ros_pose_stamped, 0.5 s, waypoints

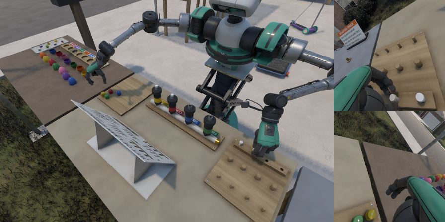R 691 -472 106, 0 -1 -100, 69 -72 1, 59, tips 15 10 125, 24 84 126, 7 84 125, -10 40 66, -22 39 59. L 480 392 49, -1 0 -100, -89 -46 1, 18, tips 15 -30 124, 24 -63 125, 7 -63 125, -10 -40 66, -21 -39 60. Base. Camera 991 375 699, -48 -48 -73, -67 74 -3
right_pose: {position: {x: 0.6907, y: -0.4725, z: 0.1063}, orientation: {x: 0.929, y: 0.371, z: 0.000, w: 0.006}}
right_gripper: {position: 0.0592}
right_thumb: {thumb_x: 0.0153, thumb_y: 0.0096, thumb_z: 0.1247}
right_index: {index_x: 0.0238, index_y: 0.0837, index_z: 0.1256}
right_middle: {middle_x: 0.0067, middle_y: 0.0839, middle_z: 0.1251}
right_ring: {ring_x: -0.0100, ring_y: 0.0405, ring_z: 0.0659}
right_little: {little_x: -0.0216, little_y: 0.0394, little_z: 0.0594}
left_pose: {position: {x: 0.4795, y: 0.3920, z: 0.0487}, orientation: {x: 0.856, y: -0.518, z: -0.003, w: 0.002}}
left_gripper: {position: 0.0184}
left_thumb: {thumb_x: 0.0150, thumb_y: -0.0297, thumb_z: 0.1244}
left_index: {index_x: 0.0240, index_y: -0.0631, index_z: 0.1254}
left_middle: {middle_x: 0.0067, middle_y: -0.0631, middle_z: 0.1255}
left_ring: {ring_x: -0.0099, ring_y: -0.0399, ring_z: 0.0657}
left_little: {little_x: -0.0215, little_y: -0.0390, little_z: 0.0597}
base: {forward: 0.0000, left: 0.0000, turn_left: 0.000}

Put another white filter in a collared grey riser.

right_pose: {position: {x: 0.6907, y: -0.4727, z: 0.1063}, orientation: {x: 0.929, y: 0.371, z: 0.000, w: 0.006}}
right_gripper: {position: 0.0593}
right_thumb: {thumb_x: 0.0156, thumb_y: 0.0092, thumb_z: 0.1246}
right_index: {index_x: 0.0241, index_y: 0.0840, index_z: 0.1256}
right_little: {little_x: -0.0216, little_y: 0.0395, little_z: 0.0593}
left_pose: {position: {x: 0.4798, y: 0.3920, z: 0.0453}, orientation: {x: 0.856, y: -0.518, z: -0.003, w: 0.001}}
left_gripper: {position: 0.0065}
left_thumb: {thumb_x: 0.0151, thumb_y: -0.0319, thumb_z: 0.1245}
left_index: {index_x: 0.0241, index_y: -0.0536, index_z: 0.1255}
left_middle: {middle_x: 0.0067, middle_y: -0.0572, middle_z: 0.1258}
left_little: {little_x: -0.0217, little_y: -0.0390, little_z: 0.0594}
